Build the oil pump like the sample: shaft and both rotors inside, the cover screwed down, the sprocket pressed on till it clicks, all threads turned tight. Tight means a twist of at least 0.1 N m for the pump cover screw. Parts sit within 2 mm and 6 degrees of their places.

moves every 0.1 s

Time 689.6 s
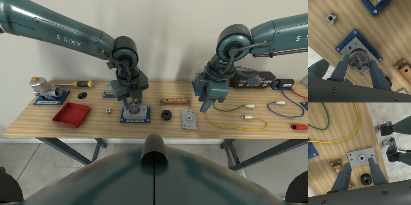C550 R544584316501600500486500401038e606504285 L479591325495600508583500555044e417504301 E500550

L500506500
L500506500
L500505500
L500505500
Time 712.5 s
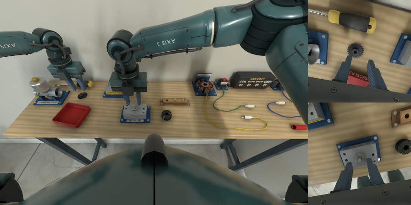C550 R482590325501600500600499498031e553518310 L414596351500600499600500499034e384523285 E500550

R524493510e522492498
R537498514
R546505517
R550510519
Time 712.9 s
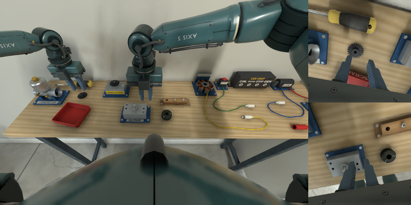C550 R497589330501600500600499498019e566516309 L414596351500600499600500499034e384523285 E500550

R550512519
R549512519500499499500
R548511519
R539509516e526504492
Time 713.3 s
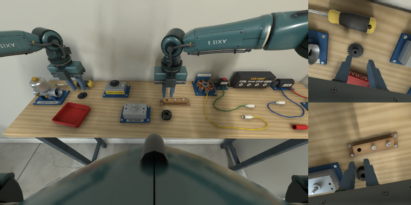C550 R516593337501600500600499499019e582520307 L414596351500600499600500499034e384523285 E500550

R529506511e518500493
R515503506500500500500
hold
hold
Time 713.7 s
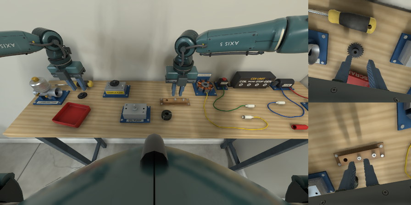C550 R526596341501600500600499499019e587521305 L414596351500600499600500499034e384523285 E500550

R500500500
R500501500
R500509500
R500517500
R500519500
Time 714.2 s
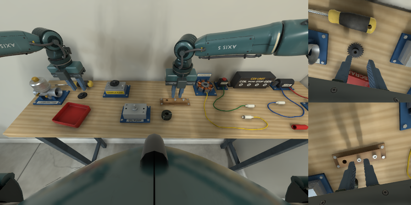C550 R526599341501600499600499499019e587523305 L414596351500600499600500499034e384523285 E500550

R499516500
R499510500
R500504500
hold
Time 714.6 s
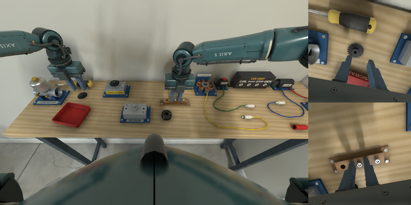C550 R526604341501600500600499499019e586525306 L414596351500600499600500499034e384523285 E500550

hold
R500500500500500500481
hold
hold
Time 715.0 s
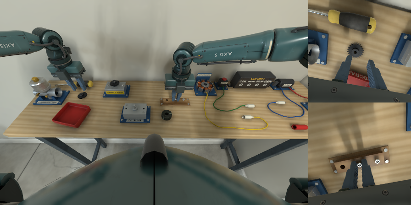C550 R526604341501600500600499499011e586525306 L414596351500600499600500499034e384523285 E500550

hold
hold
hold
R499486499
R495473498
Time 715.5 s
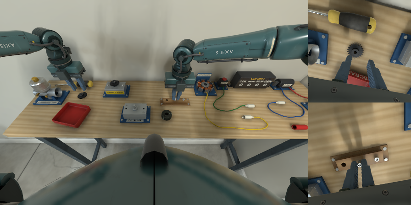C550 R526600341501600500600499499010e587524305 L414596351500600499600500499034e384523285 E500550

R481468494
R465471489
R455478486
R452484484e462489508
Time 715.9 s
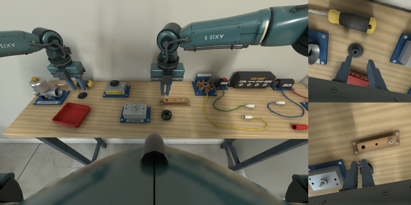C550 R510589336502600500600498499010e578518307 L414596351500600499600500499034e384523285 E500550

R452487484e461490506
R451487485e460492504
R450488484
R451491484
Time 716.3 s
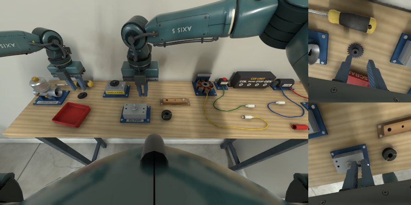C550 R491584330502600500600498499010e560515309 L414596351500600499600500499034e384523285 E500550

R453502485
R459513487
R473521491
R487523496
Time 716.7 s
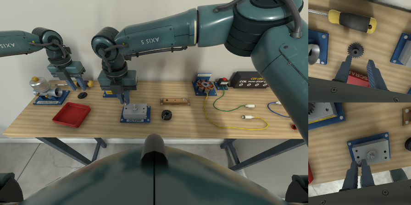C550 R473589325502600500600498499010e544518309 L414596351500600499600500499034e384523285 E500550

R497515499
R500507500
hold
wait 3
R500501501
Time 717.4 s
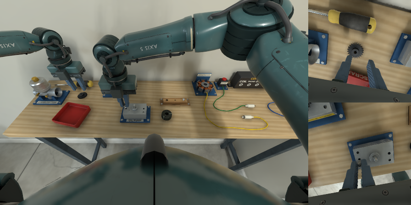C550 R473592325501600500600499499010e543520310 L414596351500600499600500499034e384523285 E500550

R500503501
R500505500
R500505499
R500505499
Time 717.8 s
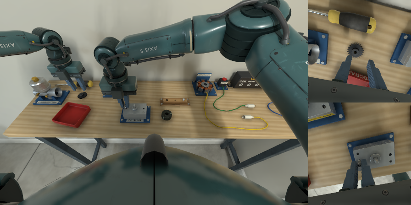C550 R473594325501600500600499499010e543521310 L414596351500600499600500499034e384523285 E500550

R500506500
R500506500
R500506500
R500505500
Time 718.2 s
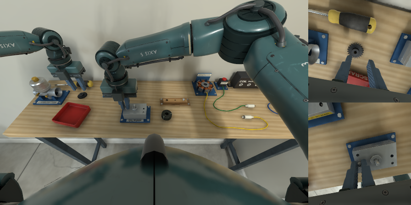C550 R473597325501600500600499499010e543523310 L414596351500600499600500499034e384523285 E500550

hold
hold
R500501500500523500500e498496499
R500501500500546500500
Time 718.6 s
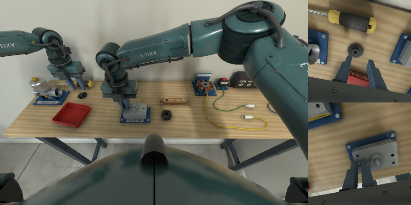C550 R473597325501600500599499486010e542522310 L414596351500600499600500499034e384523285 E500550

R500501500500555500500
R500501500500555500500e496490497
R500501500500555500500
R500501500500556500500
